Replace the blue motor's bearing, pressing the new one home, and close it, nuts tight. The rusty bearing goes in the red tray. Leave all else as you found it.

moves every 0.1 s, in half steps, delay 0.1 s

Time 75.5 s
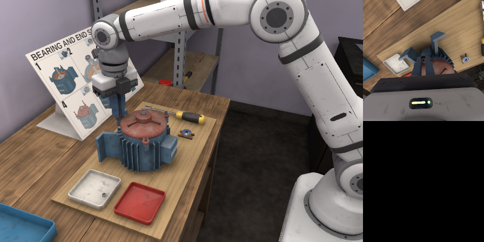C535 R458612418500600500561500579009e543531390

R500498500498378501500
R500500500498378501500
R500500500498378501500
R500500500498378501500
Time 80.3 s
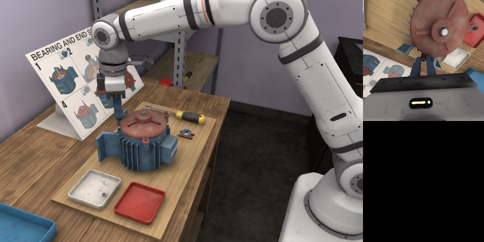C535 R458612418500600500510500400014e543531390

R500500500500524500500
hold
hold
R500500500500500500500
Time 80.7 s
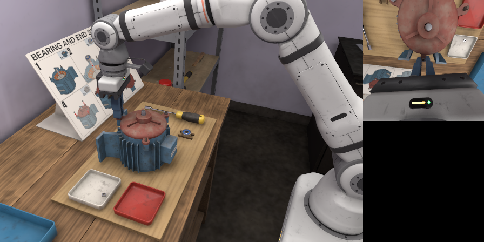C535 R458612418500600500485500401010e543531390

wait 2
R500500500500472500500
R500500500500440500500
R500500500498410501500
R500498500498392501500
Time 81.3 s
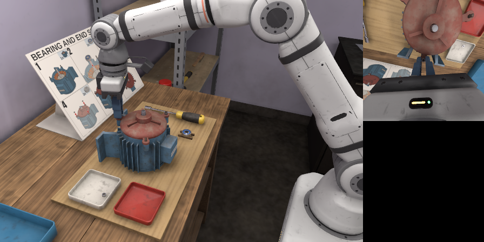C535 R458612418500600500505500400010e543531390

R500498500498384501500
R500498500498382501500
R500498500498382501500
R500498500498382501500
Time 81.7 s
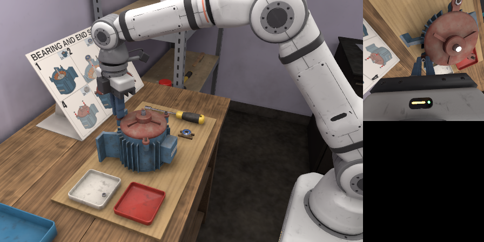C535 R458612418500600500576500435010e543531390

R500498500500382500500
R500498500500380500500
R500498500498380501500
R500498500498382501500
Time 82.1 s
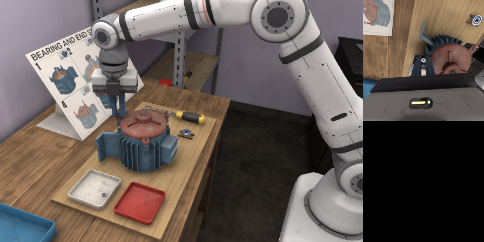C535 R458612418500600500599500514010e544531389

R500498500500382500500
R500500500500382500500
R500500500500382500500
R500500500498382501500
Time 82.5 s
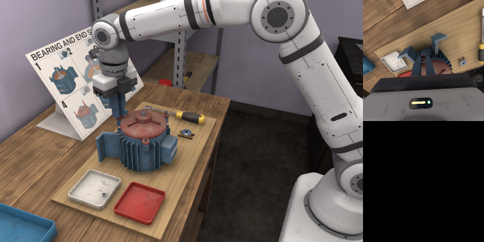C535 R458612418500600500554500584010e544531390

R500498500498380501500
R500498500500380500500
R500500500500382500500
R500500500498382501500
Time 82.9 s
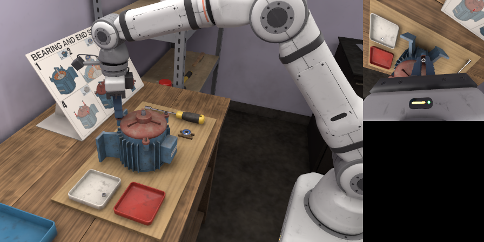C535 R458612418500600500472500596010e544531390

R500500500498382501500
R500500500498382501500
R500500500500380500500
R500500500500380500500
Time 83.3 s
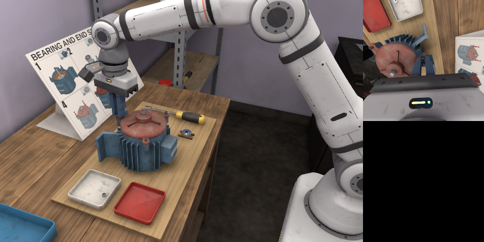C535 R458611418500600500409500542010e544531390

R500500500498382501500
R500500500498382501500
R500500500498382501500
R500500500500386500500
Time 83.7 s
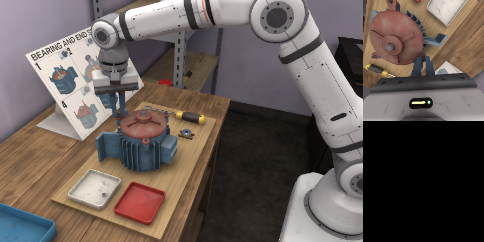C535 R458611418500600500409500459010e543531390

R500500500500414500500
R500500500500448500510
R500500500500476500505
hold
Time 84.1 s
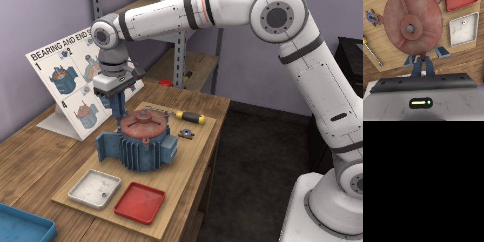C535 R458611418500600500450500413012e543531390

hold
R500498500500504500500
R500498500500528500500
R500500500500558500500
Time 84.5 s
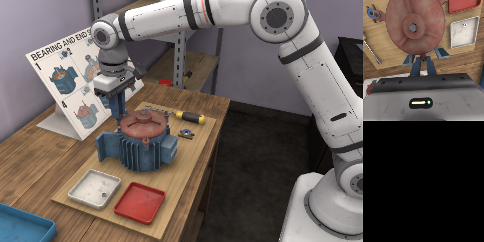C535 R458611418500600500453500412015e543531390

R500500500500588500500
R500500500500608500500
R502498499502616499500
R502498499502618499500
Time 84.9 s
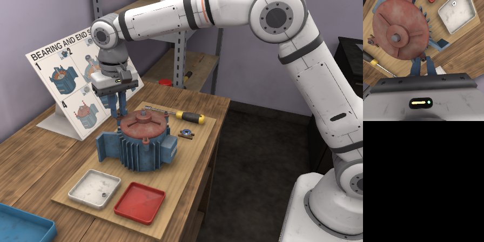C535 R458611418500600500413500452015e543531390

R500500500502618499500
R500500500502620499500
R500500500502620499500
R500498500502618499500
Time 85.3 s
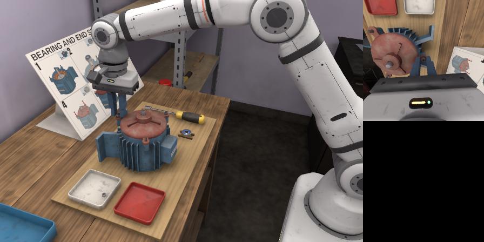C535 R458611418500600500406500534015e543531390

R500500500500618500500
R500500500500618500500
R502500499502618499500
R502498499502618499500
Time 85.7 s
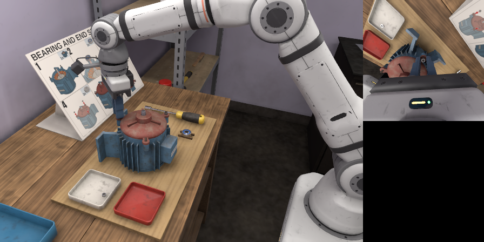C535 R458611418500600500464500593015e543531390

R500500500502618499500
R500500500500620500500
R500500500500620500500
R500498500502618499500
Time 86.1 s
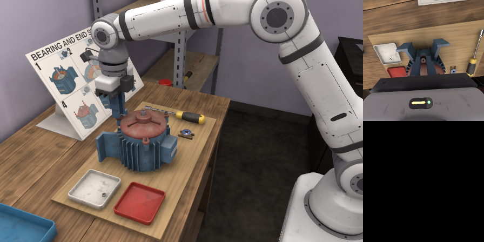C535 R458611418500600500547500588015e543531390

R500498500502618499500
R499500498500618500500
R500500500500618500500
R501500502502618499500
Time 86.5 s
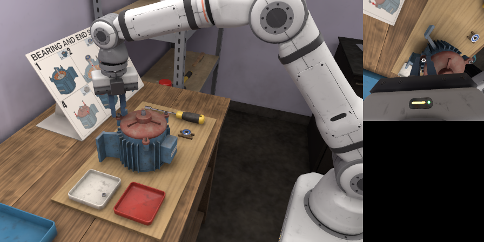C535 R458611418500600500597500522015e543531390

R500500500502620499500
R501500498502620499500
R502498499502618499500
R500500500502612499500
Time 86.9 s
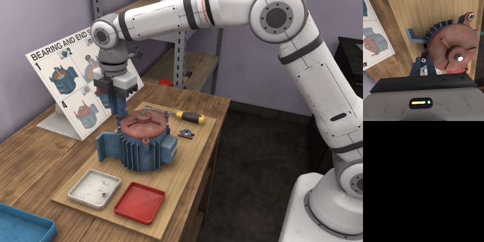C535 R458611418500600500581500441015e543531390

R500500500501584502500
R500500500501552502485
R500498500500524500500
R500498500500508500500
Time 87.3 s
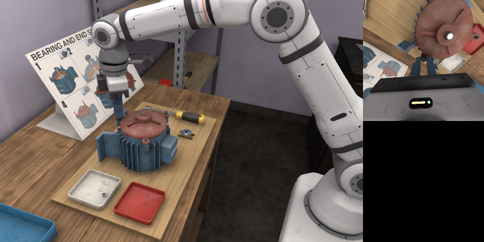C535 R458611418500600500531500405015e544531390

R500500500500502500500
hold
hold
hold
hold
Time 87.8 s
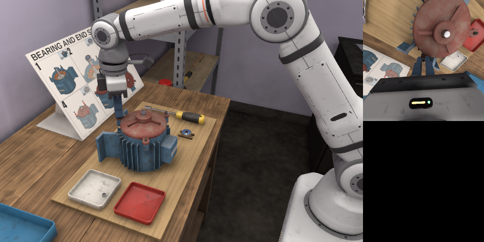C535 R458611418500600500527500404009e544531390

R500500500500470500500
R500500500500438500500
R500500500500410500500
R500500500498392501500
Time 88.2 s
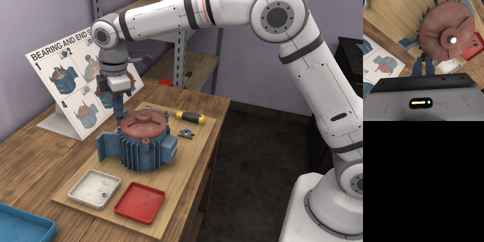C535 R458611418500600500554500416009e543531390

R500500500498384501500
R500500500498382501500
R500500500498380501500
R500500500498380501500
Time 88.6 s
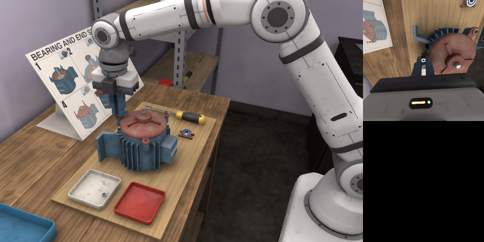C535 R458611418500600500599500483009e544531390

R500500500500380500500
R500500500500380500500
R500500500500380500500
R500500500498380501500
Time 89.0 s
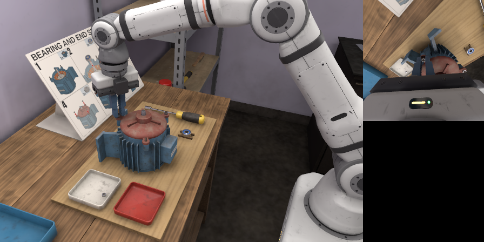C535 R458611418500600500576500564009e544531390

R500500500498380501500
R500500500498380501500
R500500500500380500500
R500500500500380500500
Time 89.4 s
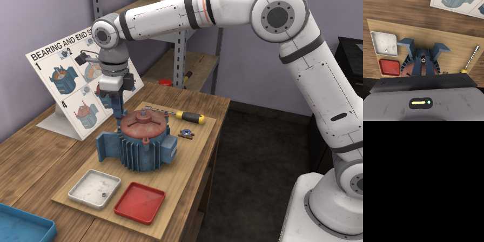C535 R458611418500600500500500600009e544531390

R500500500500380500500
R500500500498380501500
R500500500498380501500
R500500500498380501500
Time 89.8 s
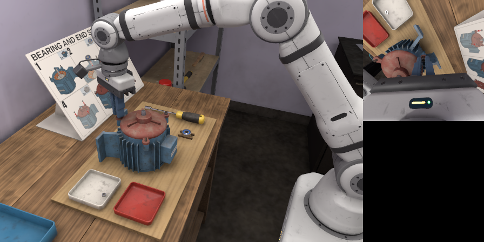C535 R458611418500600500424500565009e544531390

R500500500500380500500
R500500500500380500500
R500500500498380501500
R500500500498386501500
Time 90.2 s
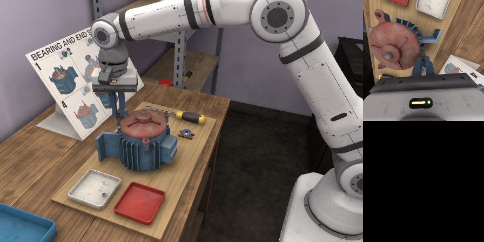C535 R458611418500600500401500484009e544531390

R500500500500414500500
R500500500500448500500
R500500500500476500500
R501498502
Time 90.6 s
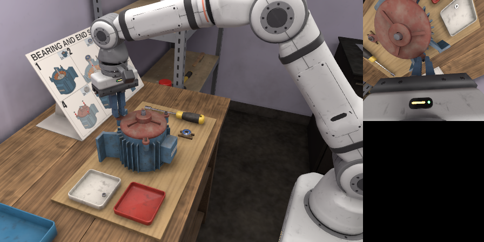C535 R458611418500600500423500436009e543531390

R500496500
R500494500
hold
hold
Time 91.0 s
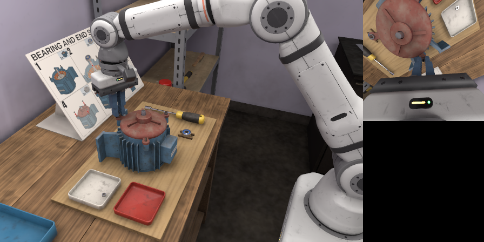C535 R458610418500600500424500435009e544531389

hold
R499486498
R498472494500508500500
R496460478500536500500
R491460461500564500500
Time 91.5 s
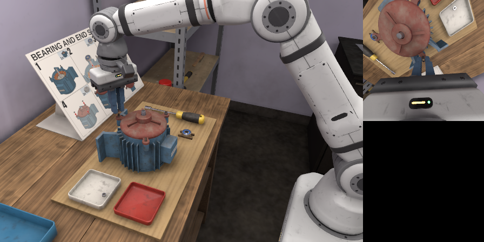C535 R458607417500600500421500439009e544530389

R487478441500588500500
R484504430502600499500
R483524428502606499500
R484534430500608500500
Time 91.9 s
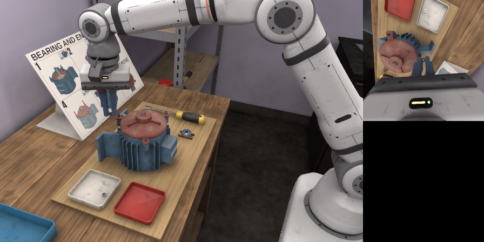C535 R455604404500600501400500498009e544529384

R485540434500610500500
R486544435500608500500
R486550437500608500500
R487552441500608500500
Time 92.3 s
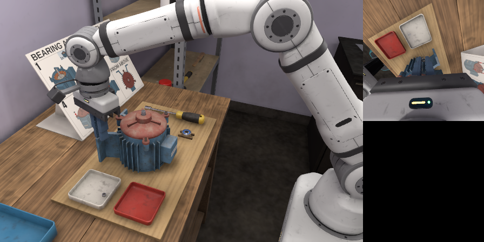C535 R452613391500600500428500569009e541531379

R488556445502608499500
R490560449502608499500
R491564455501602502500
R491562463501590502500
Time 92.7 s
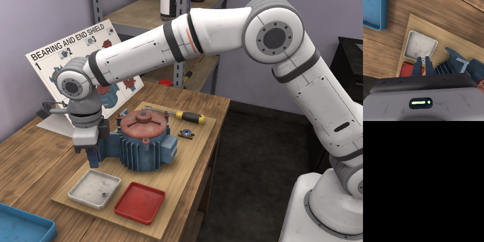C535 R449625379501600500497500600009e536535374

R496552478500560500500
R497538490500530500500
R501520498
hold
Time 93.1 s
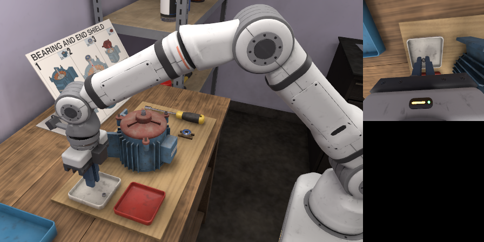C535 R448635375500600500534500594009e532538372

R500498500
hold
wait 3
R500508500
R500518500
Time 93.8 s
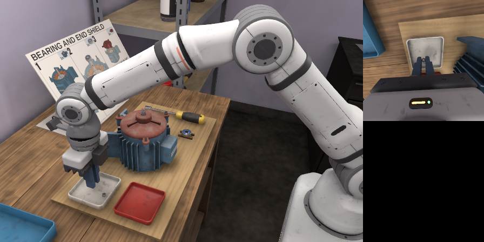C535 R448635375500600500534500594009e532539372

R498530501
R498536501
R500530500
R500520500
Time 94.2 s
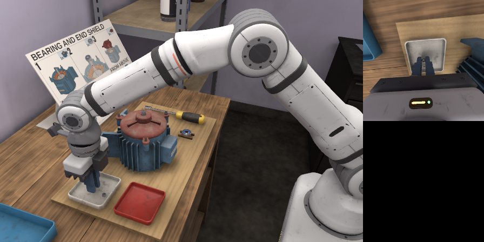C535 R448641375500600500534500594009e530541372

hold
hold
hold
R500500500500500500510
hold
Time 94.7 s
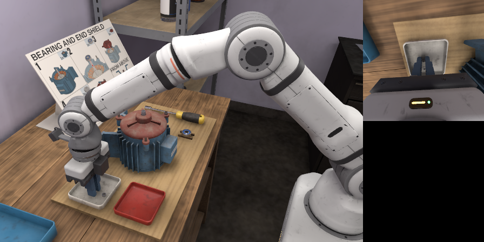C535 R448643375500600500534500594009e529542372

hold
hold
hold
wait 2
R500484500500502500500
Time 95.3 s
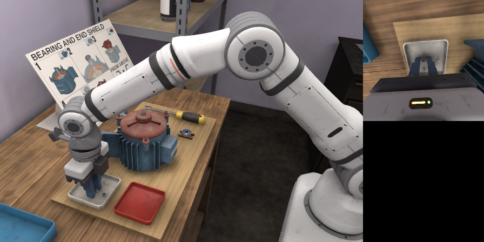C535 R448643375500600500534500594019e529542372

R500462500500506500495
R503430503500522500500
R509406510500544500500
R519388522500566500500
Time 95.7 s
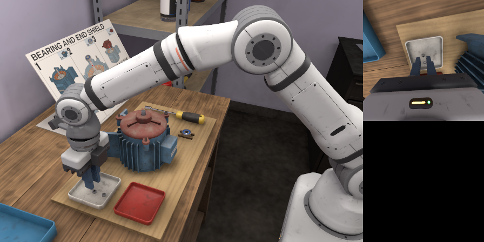C535 R448633376500600500544500590014e532539372

R528382533500580500500
R543386548500586500500
R554398559502586499500
R564414571501586498500
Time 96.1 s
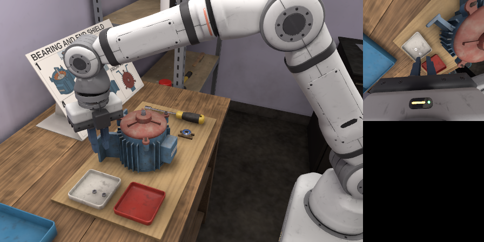C535 R455610384499600500586501552014e543529375

R573432581499586498500
R580450589500588500500
R585464594502586499500
R586484596501586498500
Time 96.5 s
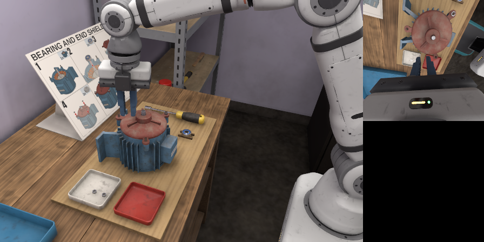C535 R471596401499600500600501491014e557520380

R584502597501586498500
R577524586502582499500
R566540571502574499500
R542544544500550500500
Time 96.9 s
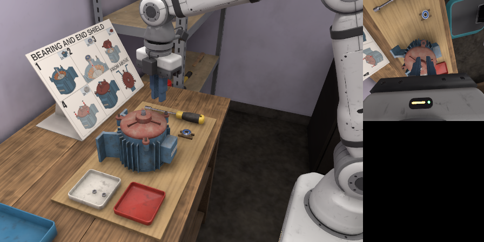C535 R488598420500600500577500436014e569515384

R519538522499524498500
R504522507501508498500
R501508502502502499500
hold
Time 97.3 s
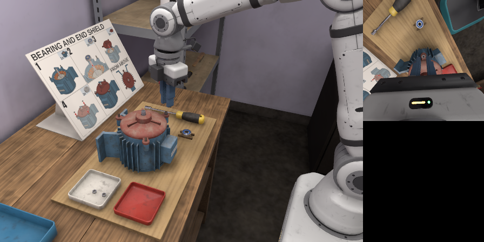C535 R492605424500600500564500423014e570515387

hold
hold
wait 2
R499504498
R499510498
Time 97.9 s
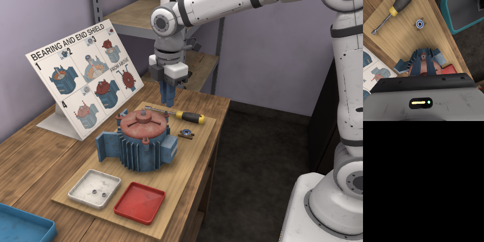C535 R492605424500600500565500424014e570515386

R500522500
R498532501
R498532499
R497526497
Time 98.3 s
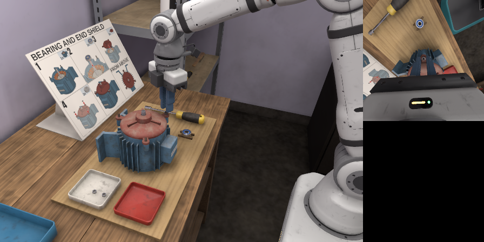C535 R492610424500600500565500424014e569516387

R497516497
R498510499
hold
hold
R500498500
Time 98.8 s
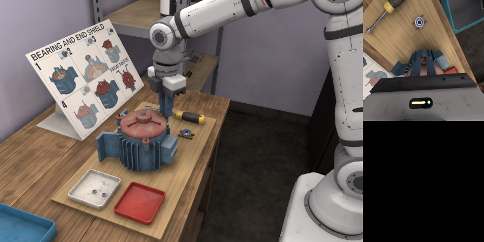C535 R491613424500600500565500424014e567516388

R500496500
hold
R500496500
R500498500500500500486
hold
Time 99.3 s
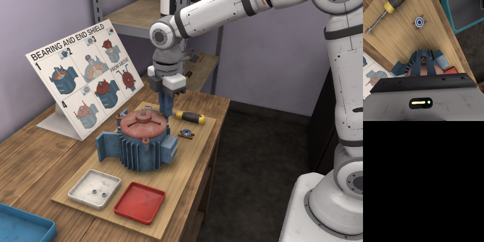C535 R491612424500600500565500424014e567516387

hold
hold
hold
hold
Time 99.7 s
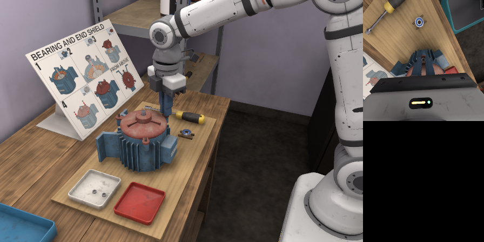C535 R491612423500600500565500424009e567516387

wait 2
R500500500500472500500
R500500500500442500500
R500500500498414501500
R500500500498396501500
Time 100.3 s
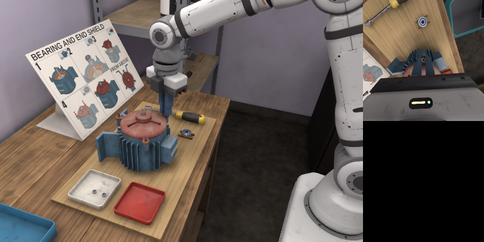C535 R491612423500600500578500438009e567516387

R498500501498386501500
R498500501500384500500
R498500501500384500500
R498500501498384501500
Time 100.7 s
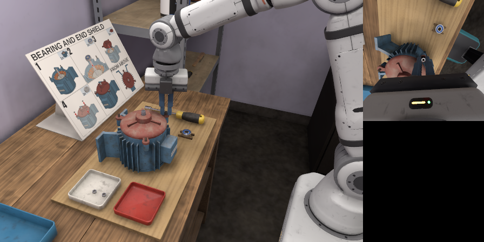C535 R491612423500600500599500512009e567516387

R498500501498384501500
R498500501499384502500
R498500501499384502500
R498500501498384501500
